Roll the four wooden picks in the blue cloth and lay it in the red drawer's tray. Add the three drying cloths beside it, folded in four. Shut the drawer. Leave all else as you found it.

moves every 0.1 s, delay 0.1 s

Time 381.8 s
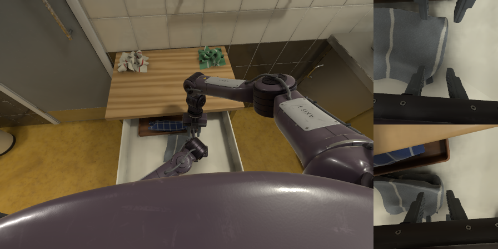C562 R509685333498594466600501498036e556580314 L508688311500597525600501498036e438623242

R501505498 L500504499
R500504499500501501500 L500503499
R500504499 L499503499500500501500
R501504498 L499504500
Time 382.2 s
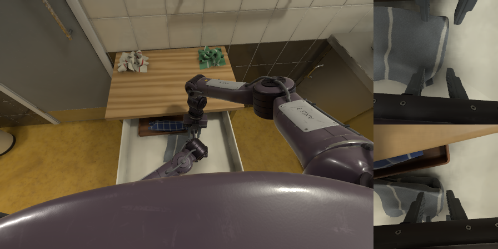C562 R509687333496594466600503497036e556581313 L508689311498597524600502498036e438623243

R501505498500501500500 L500504500500501501500
R501505499500501501500 L500503500
R500505498500501501500 L499503500500500501500
R500504498 L499504500
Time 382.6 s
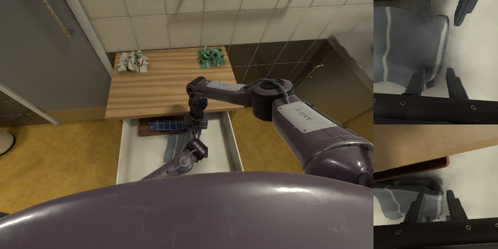C562 R509690332495594466600503495036e555583312 L508691312497597524600504497036e439623244

R500504499501501501500 L499504499500500501500
R501505499 L499503499
R501505498500501501500 L500503500
R500504498 L500503500500500501500
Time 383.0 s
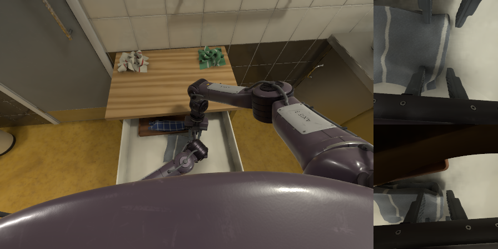C562 R509692332493594466600505494036e556584312 L508693312496597524600505497036e439623244

R500504498 L499503500
R501505498500501501500 L499503500500501501500
R501505499 L500504499
R501504499 L500504499
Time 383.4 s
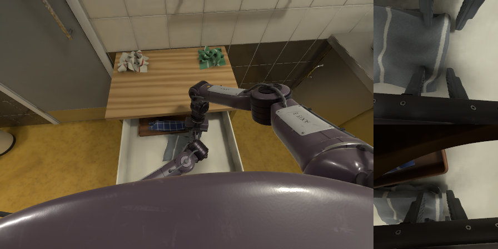C562 R510695332492594466600506493036e555586311 L507695312495597524600506496036e440623245

R500502499
L500500500500500501500
hold
R500500498
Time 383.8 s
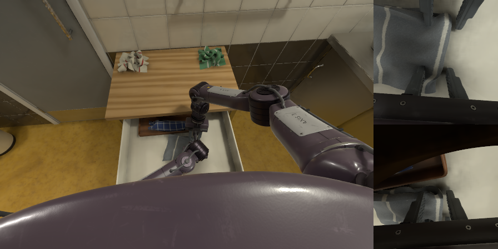C562 R510695332492594466600506493036e555586311 L508696312494597524600507496036e441623246

hold
R500499498500501500500
L499500499
R500500499 L499501499
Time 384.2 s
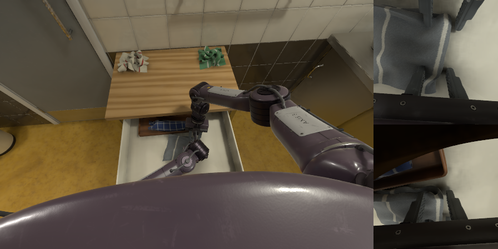C562 R510695332491594466599506492036e555586311 L507696312494597524600507496036e440623246

R500501498 L499502499
R500501498 L500502500
R500501498 L500502500
R499502498
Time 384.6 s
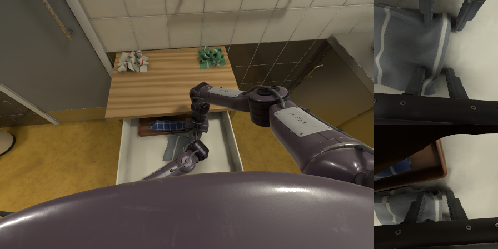C562 R510696332491594466599506492036e554587310 L507697312494597524600507496036e441623246

hold
R500500498
hold
hold
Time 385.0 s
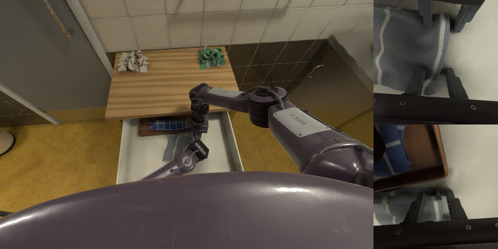C562 R510697332491594466599506492036e554587310 L507697312494597524600507496036e441623246

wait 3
R500499499500500500494 L499501499500500499494
hold
hold
L500501499501500500494
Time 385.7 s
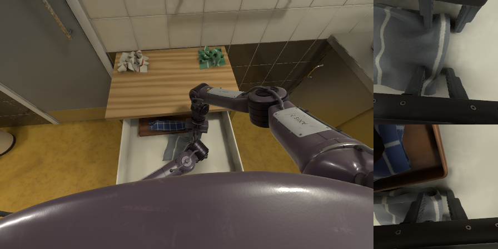C562 R510697332491594466599506492035e554587310 L507696312494597524600507497030e441623246

R500500499500500500494 L500501499501500500494
L500501499500500500494
R501500499501500500494 L500501499500500500494
R501500498 L500501500500500499494
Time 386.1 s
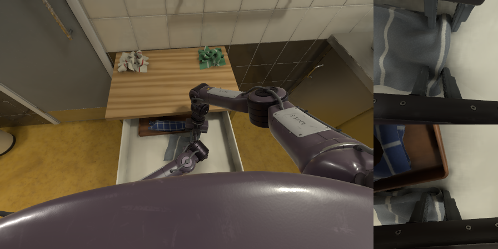C562 R509697332491594466599506492019e555587310 L507696312494597524600507497019e441623246

R500501498500500500494 L500501500500500499494
L499502499500500500494
R500501499500500500495 L499502499500500500495
R500502499
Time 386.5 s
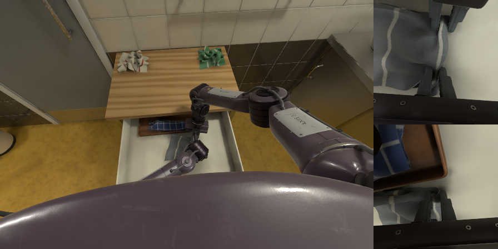C562 R510697332491594466599507492012e555587311 L507697313494597524600507496008e441623246

R500502499500500500496 L499501499500500500497
L499502499
R500501499500500499496 L499502499500500500497
hold
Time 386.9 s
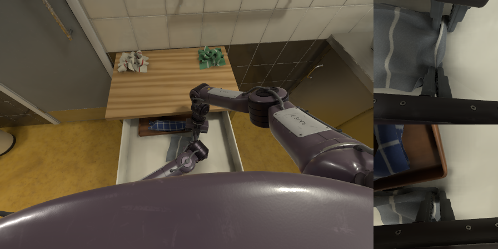C562 R510697332491594466599507492011e554587311 L507697313494597525600507497002e441623246

R499502499
L499502499499500500504
R500501499
hold
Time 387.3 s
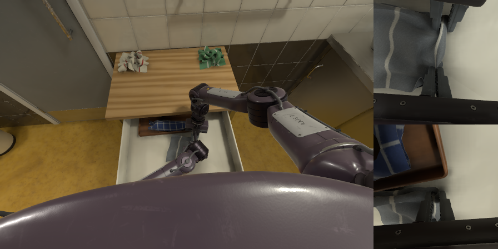C562 R510697332492594466599506492011e554587311 L507697313494597524600507497002e441623246

hold
hold
R500502499
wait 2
R499498498501499500500 L499498499500500499500
R497493498 L498493498500499499500
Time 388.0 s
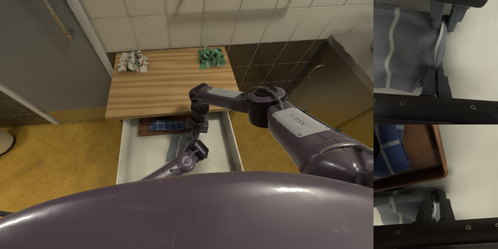C562 R510697332491594466599506492011e554587311 L507697313494597524600507497002e441623246

R495486498500499500500 L497487498500499498500
R494480497500498500500 L497481498500499498500
R494477497500497500497 L496478497500498498500
R494476497500497500497 L495476497501498497500
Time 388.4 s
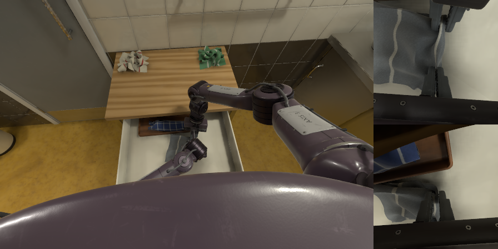C562 R508690331493594466600506495011e558583312 L506690312497597524600504498002e437623243

R493476497500497500500 L495476497501498497500
R492476497500497500497 L494476497500497498500
R490476496500497501500e499485507 L492477497500497498500
R488477497500497500497e494480508 L490478497500497498500
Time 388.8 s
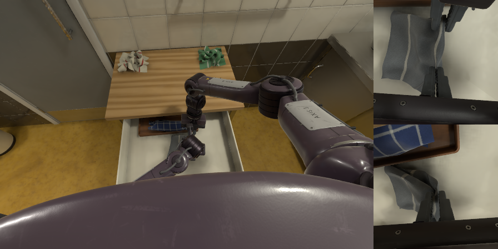C562 R504680330494594466600507500010e560578314 L504679311500597524600500502002e433623240

R487478496500496500497e490482508 L489478497500497498500
R485478496500496500497e490483506 L488478496500497498500
R486479496500497500497e489485505 L488479496500497498500
R487479496500497500497e490485504 L488479497500497498500
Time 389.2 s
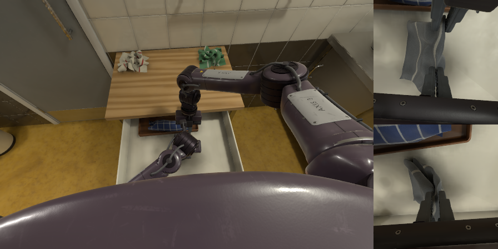C562 R498670329495594466600507505010e557570317 L499669310502597525600496506002e430623236

R486479496500496500497e487483504 L488479496500497499500
R485480496500496500497e486486503 L488480496500497499500
R483481497500497501497e486490502 L484482497500498498500
R481484497500498501497e484489501 L481485497500499498500
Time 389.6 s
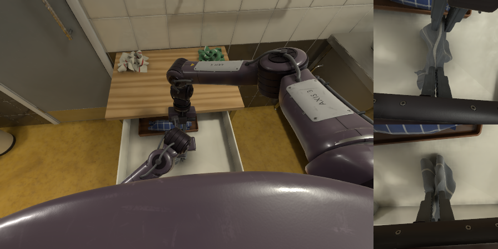C562 R492661327497594466599507511010e552564319 L493661308504597525599493511002e427622232

R478488496500499501497e481489500 L480489496501499499500
R477490496500500501497e479493500 L478492496501499499500
R478492496500500501497e483497497 L479494497
R481494497500500502497e485499498 L482494497500500499500
